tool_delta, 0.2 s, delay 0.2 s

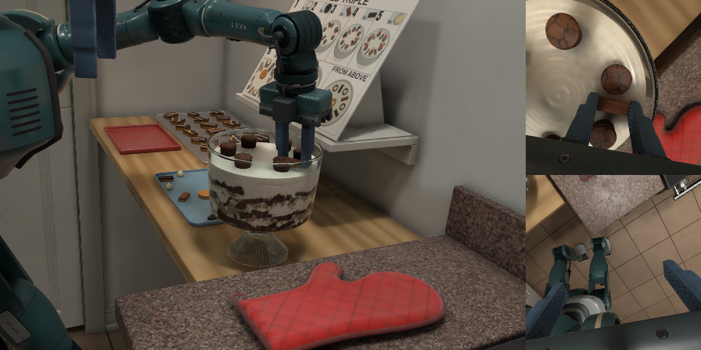R -171 92 582, 0 100 1, 10 1 -99, 110. L 73 284 862, 8 99 11, 83 0 -56, 34. Camera 487, 2 35 94, 100 -7 0

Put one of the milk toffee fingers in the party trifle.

R500500500 L500500501500500500515
